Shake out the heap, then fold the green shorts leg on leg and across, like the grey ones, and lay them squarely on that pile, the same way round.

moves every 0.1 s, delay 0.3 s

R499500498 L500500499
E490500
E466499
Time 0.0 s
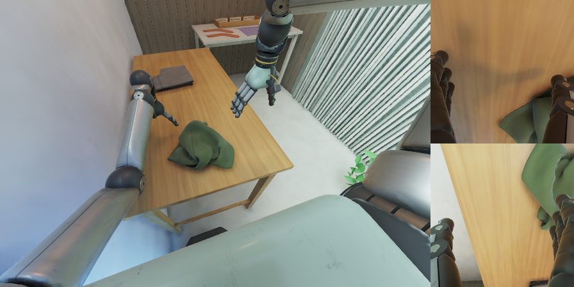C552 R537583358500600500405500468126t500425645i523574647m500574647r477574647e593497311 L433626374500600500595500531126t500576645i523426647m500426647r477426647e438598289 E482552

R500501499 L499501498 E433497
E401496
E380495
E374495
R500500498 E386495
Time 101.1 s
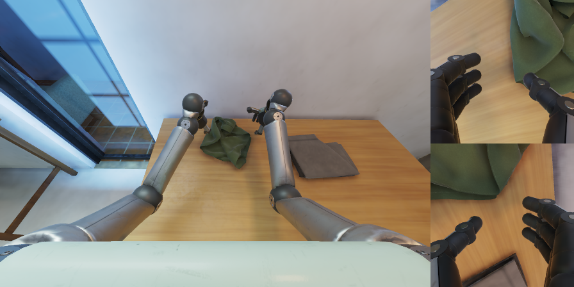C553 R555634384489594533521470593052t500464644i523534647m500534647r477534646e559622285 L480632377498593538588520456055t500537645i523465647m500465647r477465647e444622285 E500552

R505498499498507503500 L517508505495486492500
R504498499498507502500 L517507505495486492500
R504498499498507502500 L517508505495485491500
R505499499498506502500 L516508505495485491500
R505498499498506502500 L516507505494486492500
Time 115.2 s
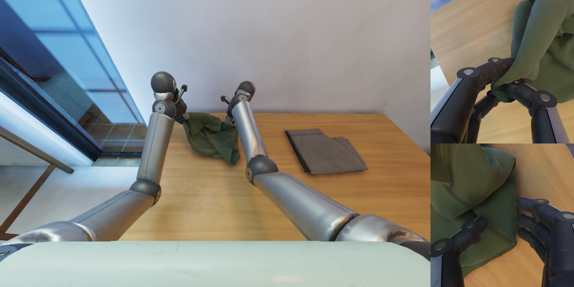C553 R517640397474595517555500584036t500473644i523526646m500526646r477527647e538603301 L460615378502593537588516456000t500504644i523509642m500487649r477508642e443618289 E500552

R500508499t500497501m500501501
hold
hold
hold
Rt500502500i500499501m500498500
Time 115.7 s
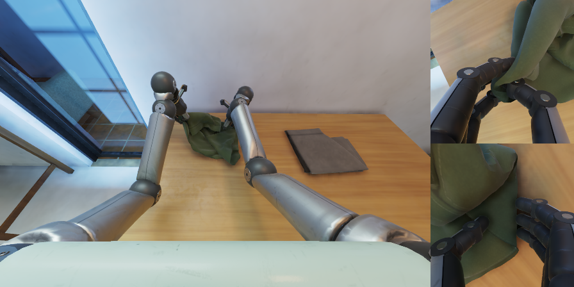C553 R516646397474595517555500584035t500473645i523525646m500526647r477526646e537604300 L460615378502593537588516456000t500504644i523509642m500487649r477508642e443618289 E500552

Rt500505500i500496501m500494500r500496501
Ri500495500r500496500
Rt500505500i500494500m500494500r500495500
Rt500505500i500494500m500494500r500494500
Rt500506500i500494500m500494500
Rt500506500i500494500m500494500r500495500
Rt500506500i500494500m500494500r500494500
Rt500506500i500494500m500494500r500494500
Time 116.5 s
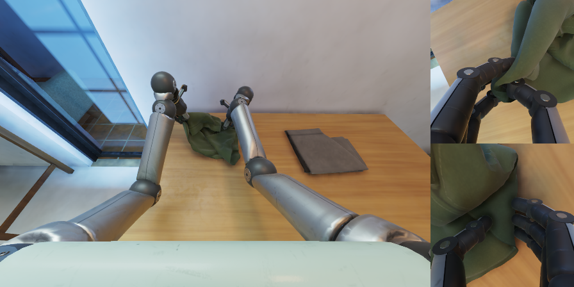C553 R516646397474595517555500584023t500478645i523519647m500519647r477522647e537604300 L460615378502593537588516456000t500504644i523509642m500487649r477508642e443618289 E500552

Rt500506499i500494499m500493499r500494499
Rt500506499i500493499m500493499r500493499
Rt500506499i500494499m500493499r500493499
Ri500495500m500494500
Rt500505500i500495500m500494500r500494500
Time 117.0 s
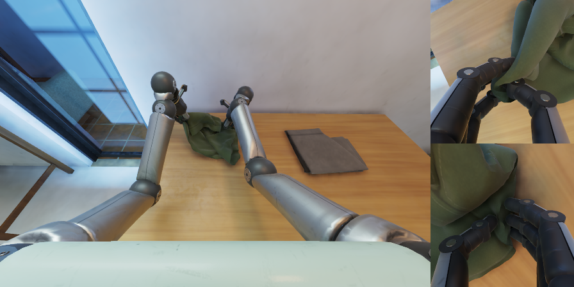C553 R516646397474595517555500584010t500485645i523512647m500512647r477516647e537604300 L460615378502593537588516456000t500504644i523509642m500487649r477508642e443618289 E500552

Rt500505500i500495500m500493499r500494500
Rt500501500i500495500m500492499r500494500
Rt500501499m500496498r500493499
Rr500492499
Rt500509497i500497499m500492497r500495498
